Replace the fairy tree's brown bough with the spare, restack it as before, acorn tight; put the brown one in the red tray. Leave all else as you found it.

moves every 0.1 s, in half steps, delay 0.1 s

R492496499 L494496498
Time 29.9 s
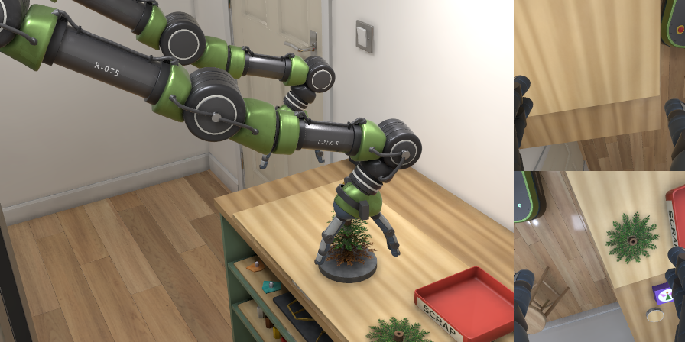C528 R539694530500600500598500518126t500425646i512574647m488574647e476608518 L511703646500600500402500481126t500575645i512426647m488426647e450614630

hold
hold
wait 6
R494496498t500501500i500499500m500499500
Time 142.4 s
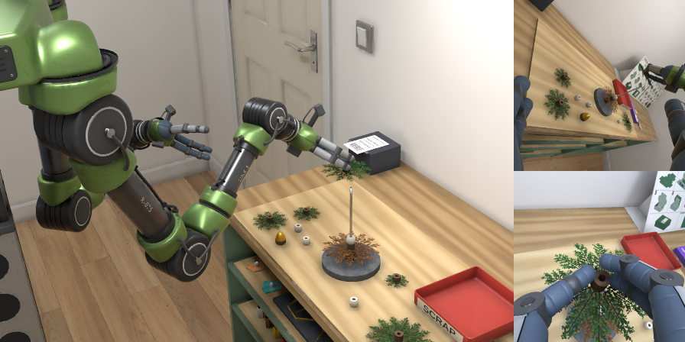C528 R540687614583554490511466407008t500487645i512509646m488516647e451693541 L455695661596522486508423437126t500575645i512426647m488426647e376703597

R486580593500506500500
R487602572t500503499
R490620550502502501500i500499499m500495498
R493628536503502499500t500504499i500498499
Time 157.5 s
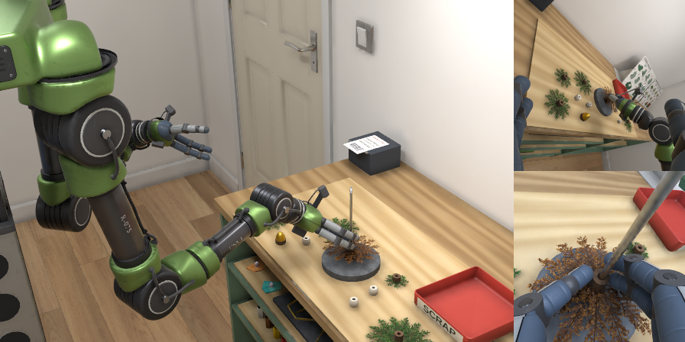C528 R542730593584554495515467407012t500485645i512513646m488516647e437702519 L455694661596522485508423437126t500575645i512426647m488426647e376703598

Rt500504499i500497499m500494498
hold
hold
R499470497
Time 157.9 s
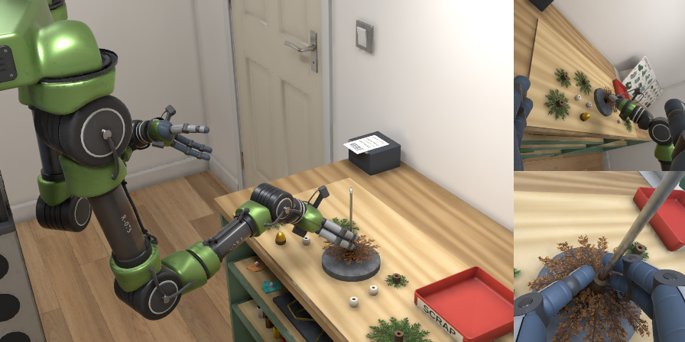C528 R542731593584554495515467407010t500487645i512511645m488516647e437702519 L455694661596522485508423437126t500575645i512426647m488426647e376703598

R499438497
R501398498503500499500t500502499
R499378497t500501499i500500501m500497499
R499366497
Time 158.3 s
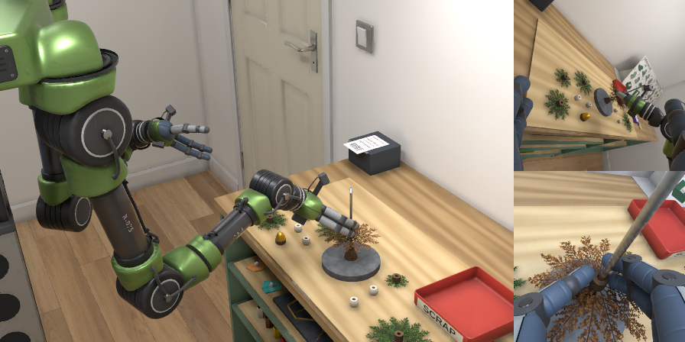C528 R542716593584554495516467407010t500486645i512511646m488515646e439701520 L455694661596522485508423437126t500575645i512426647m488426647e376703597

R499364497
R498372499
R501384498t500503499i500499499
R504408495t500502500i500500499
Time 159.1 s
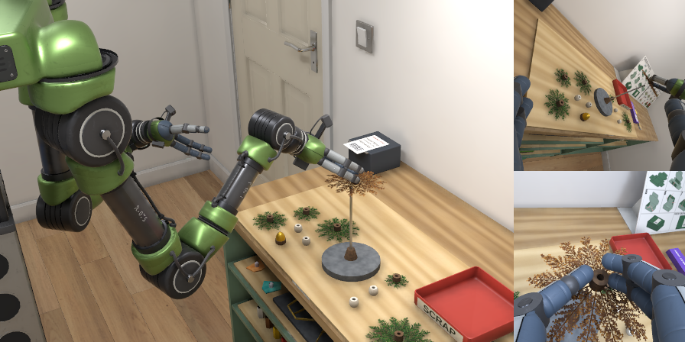C528 R547684589584554495516467407010t500485645i512511645m488515646e450697528 L455694661596522485508423437126t500575645i512426647m488426647e376703597

R590506426
R600516417
R603522416
R598534417
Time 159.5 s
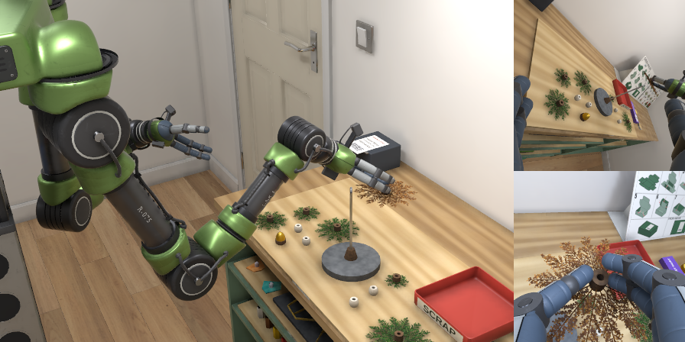C528 R564687576584554495516467407010t500485645i512511645m488515646e456696525 L455694661596522485508423437126t500575645i512426647m488426647e376703597

R597544420
R592556423498502499500
R589564426
R583574430
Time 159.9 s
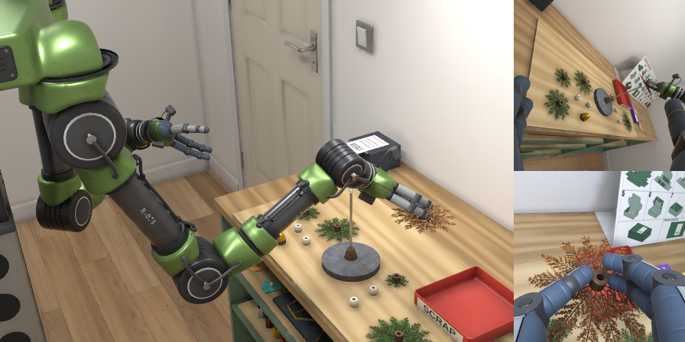C528 R581696562584554494515467407010t500485645i512511645m488515646e462694521 L455694661596522485508423437126t500575645i512426647m488426647e376703597

R580582433t500503499
R574592437i500499500
R570594442t500504498m500496499
R561594448i500498500
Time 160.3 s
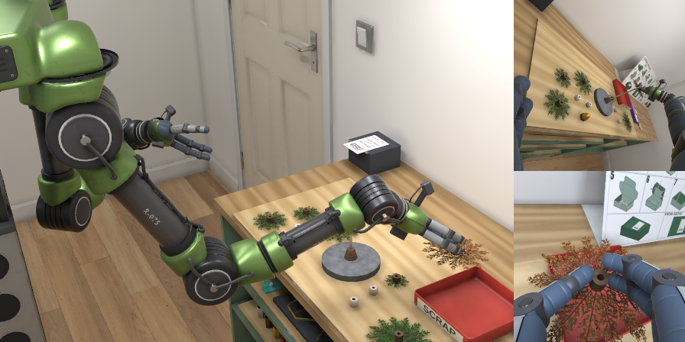C528 R595712550584554494515466407010t500486645i512511645m488515646e468692517 L455694661596522485508423437126t500575645i512426647m488426647e376703597

R552588455t500504498
R535574468m500495499
R519556482t500503499
R506532494
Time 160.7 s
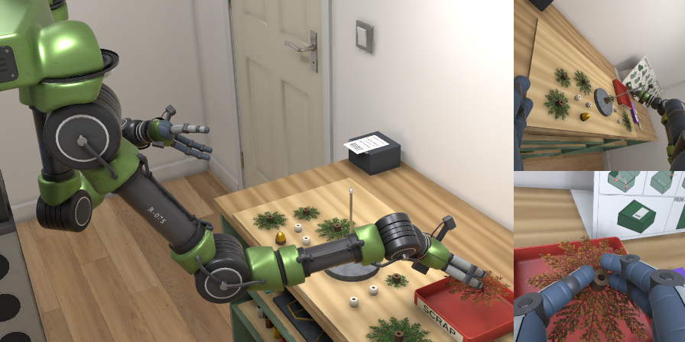C528 R603726544584554494515466407008t500487644i512509645m488515647e473690515 L455694661596522485508423437126t500575645i512426647m488426647e376703597

Rt500501500i500501500m500496499
Ri500502500
hold
R498498499
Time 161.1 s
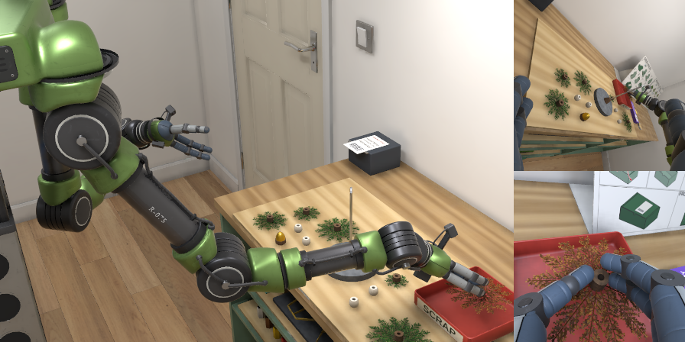C528 R603728543584554494515466407010t500486645i512510645m488515647e474689515 L455694661596522485508423437126t500575645i512426647m488426647e376703597

R496500499
R490512503
R485526507
R487542508
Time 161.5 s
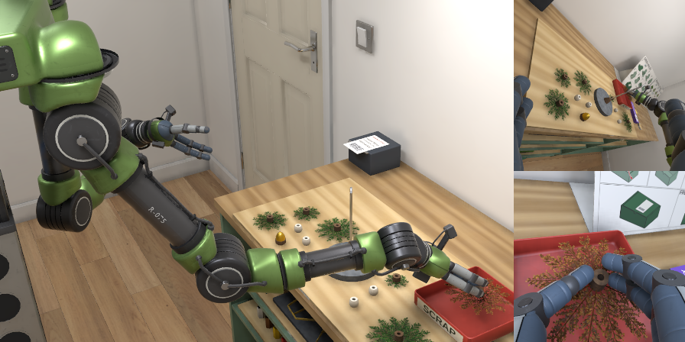C528 R602731544584554494515466407010t500486645i512511645m488515647e473690515 L455694661596522485508423437126t500575645i512426647m488426647e376703597

R490550505
R495548502
R498538499m500497499
R498522499t500501500m500499500
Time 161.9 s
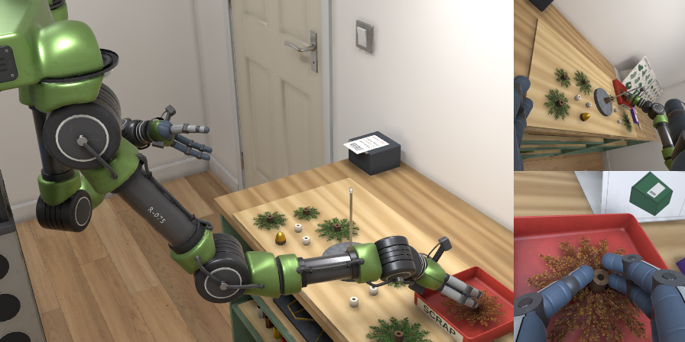C528 R601739545584554494515466407010t500486645i512511645m488515647e473690516 L455694661596522485508423437126t500575645i512426647m488426647e376703597

R498510499t500499500i500501500m500501500
R498500499t500498500i500503500m500502500
R498494499t500496500i500504500m500504500
Rt500495500i500505500m500505500
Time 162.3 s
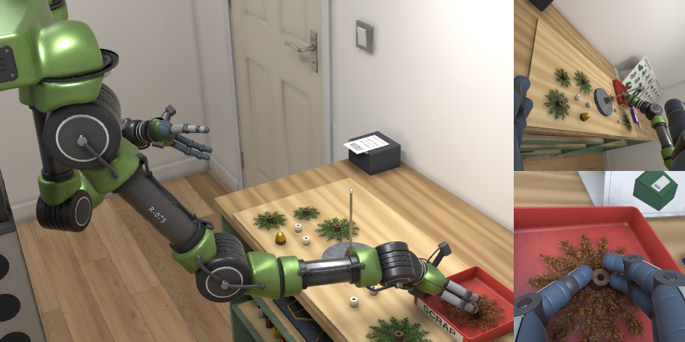C528 R601740545584554494515466407015t500483645i512514645m488518647e473690516 L455694661596522485508423437126t500575645i512426647m488426647e376703597

Rt500492501i500509501m500507500
Ri500508501
Rt500495500i500507501
hold
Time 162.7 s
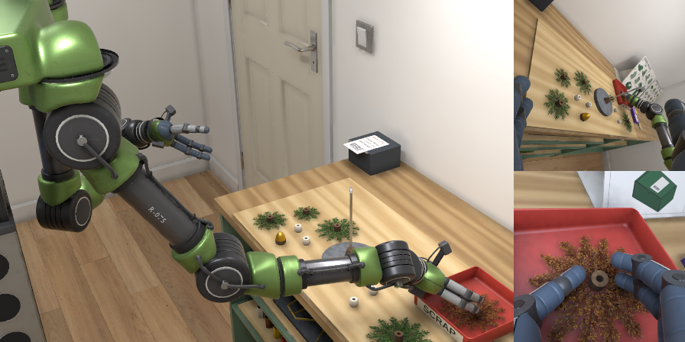C528 R601740545584554494515466407028t500477646i512521646m488523647e473690516 L455694661596522485508423437126t500575645i512426647m488426647e376703597

R498494499t500500499i500501500m500499499
R498472499t500501500
R498446499
R496430499
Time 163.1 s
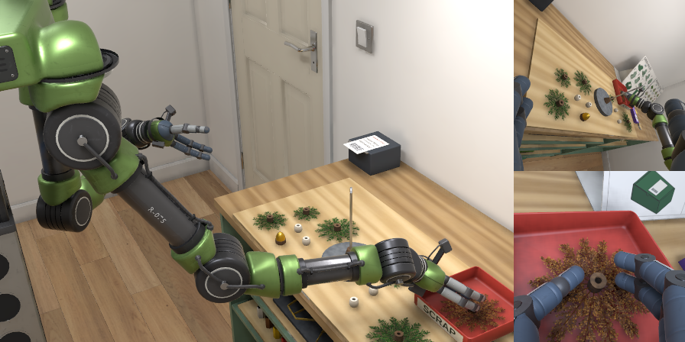C528 R601736545584554494515466407028t500477645i512523646m488522646e472690516 L455694661596522485508423437126t500575645i512426647m488426647e376703597

R492428497
R480440491
R464456481
R437476469
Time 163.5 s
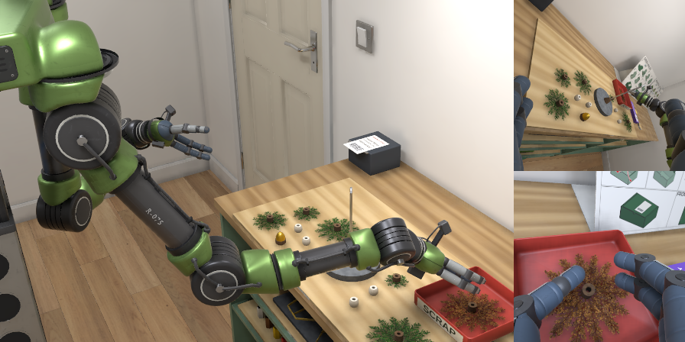C528 R598725543584554494515466407028t500477645i512523646m488522646e469692515 L455694661596522485508423437126t500575645i512426647m488426647e376703597

R414488456
R396496447
R389498443
R386500444
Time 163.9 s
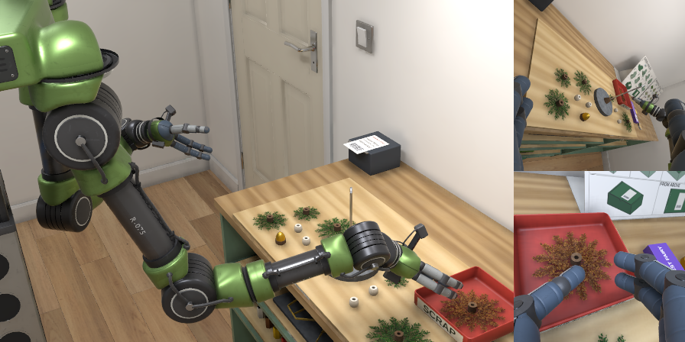C528 R581724535584554494515466407028t500477645i512523646m488522646e452699511 L455694661596522485508423437126t500575645i512426647m488426647e376703597

R392500446
R408500454
R426502463
R449510475
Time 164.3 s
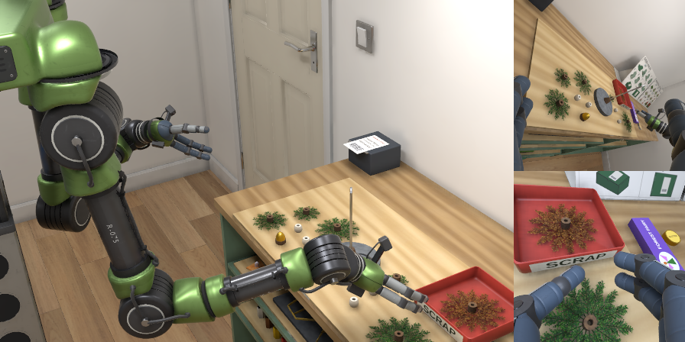C528 R564724527584554494515466407028t500477645i512523646m488522646e435703508 L455694661596522485508423437126t500575645i512426647m488426647e376703598

R469520485
R486518493
hold
hold
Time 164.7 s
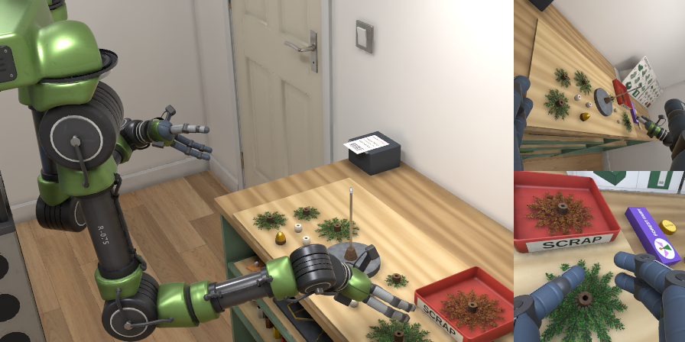C528 R560727525584554494515466407028t500477645i512523646m488522646e431703507 L455694661596522485508423437126t500575645i512426647m488426647e376703598

hold
R494516504499500502500
R488536509
R488558509
R494566504t500504500i500496500m500497500
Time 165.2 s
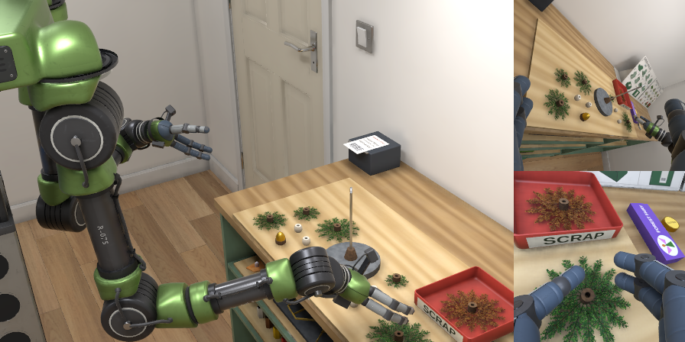C528 R559731526584554494515466407028t500477645i512523646m488522646e429703507 L455694661596522485508423437126t500575645i512426647m488426647e376703598

R497560501t500510500i500489500m500490500
R498548499t500503500i500498500m500498500
R498528499t500502500i500498500m500498500
Rt500504500i500496500m500495500
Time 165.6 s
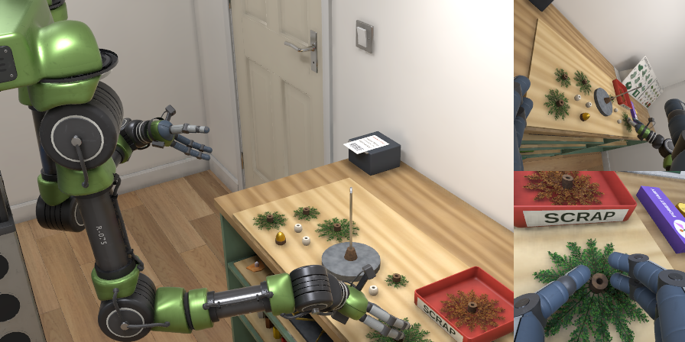C528 R559741526584554494515466407017t500483645i512517646m488518646e429703507 L455694661596522485508423437126t500575645i512426647m488426647e376703598

R496504499i500495500m500496500
Rm500501500
Rt500500499i500500499m500499499
R499502497t500502498i500499498m500496498
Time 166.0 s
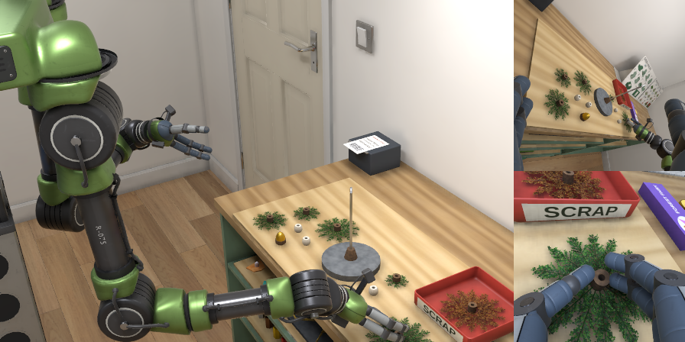C528 R559742527584554494515466407010t500488645i512513646m488518647e429703507 L455694661596522485508423437126t500575645i512426647m488426647e376703598

Rt500501499i500499499
Rt500502500i500497500m500493499
Rt500502500i500498500m500494499
hold
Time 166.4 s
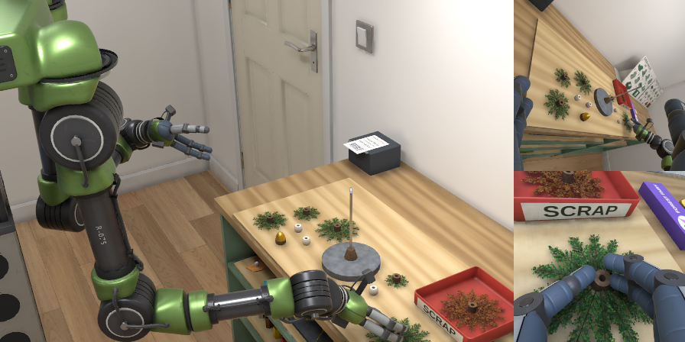C528 R559742526584554494515466407008t500488644i512511645m488516647e429703507 L455694661596522485508423437126t500575645i512426647m488426647e376703598

Rt500503499
R498496499i500499500
R498472499
R497442501t500502499
R495406507t500501500i500501500m500496499
R494384517
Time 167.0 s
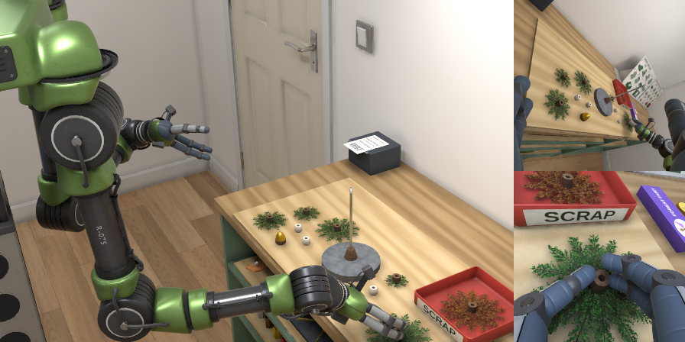C528 R559736527584554494515466407008t500488644i512510645m488516647e429703507 L455694661596522485508423437126t500575645i512426647m488426647e376703598

R492374529t500501500
R488374538
R486378550
R483384560
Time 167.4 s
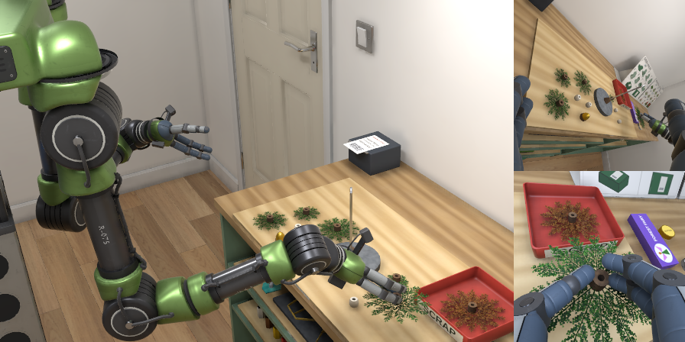C528 R557711533584554494515466407009t500487645i512511645m488515647e432703508 L455694661596522485508423437126t500575645i512426647m488426647e376703598

R479392571
R476402583
R472416594
R471430604
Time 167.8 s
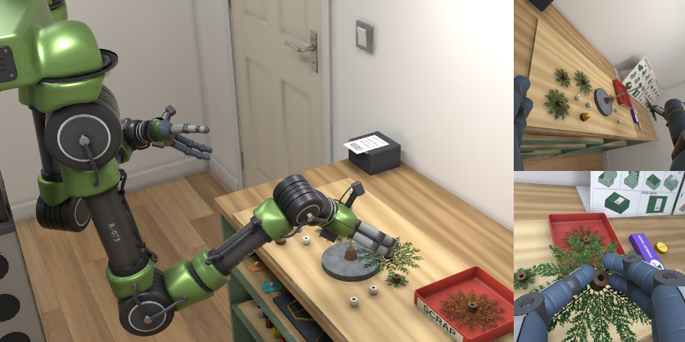C528 R554695545584554494515466407009t500487645i512511645m488515647e440702512 L455694661596522485508423437126t500575645i512426647m488426647e376703598

R467446614
R467458620
R466474624
R464484623
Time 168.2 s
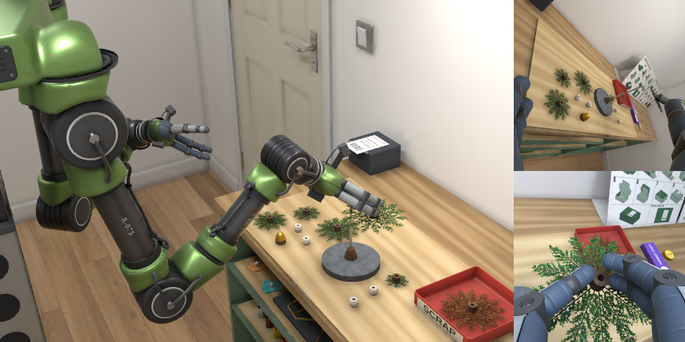C528 R549686566584554493515466407009t500487645i512511645m488515647e445700519 L455694661596522486508423437126t500575645i512426647m488426647e376703597

R466492617
R469496608
R475500587
R481498563
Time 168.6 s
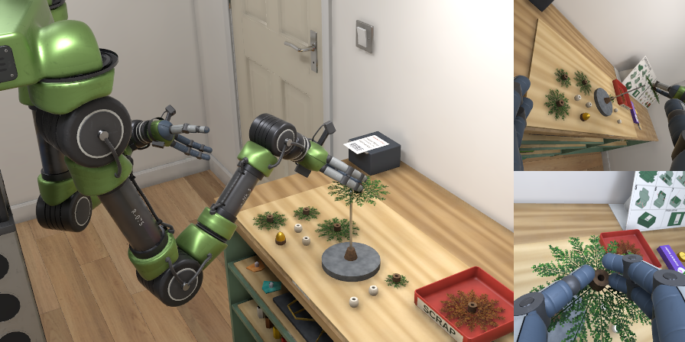C528 R544685587584554493515466407009t500487645i512511645m488515647e448698528 L455695661596522485508423437126t500575645i512426647m488426647e376703597

R488498534502498501500
hold
hold
hold
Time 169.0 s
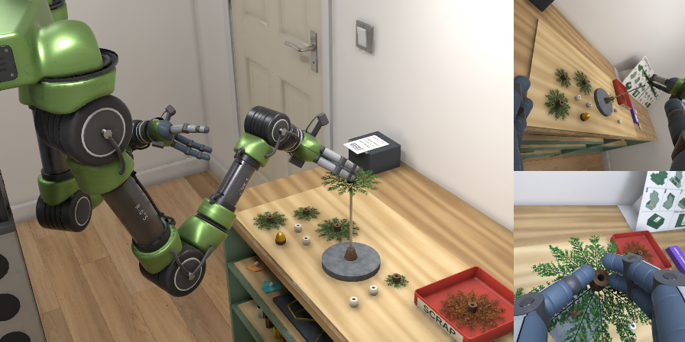C528 R542685594584555494515466407009t500487645i512511645m488515647e448697530 L455695661596522485508423437126t500575645i512426647m488426647e376703597

hold
R499500497
hold
R499502497
hold
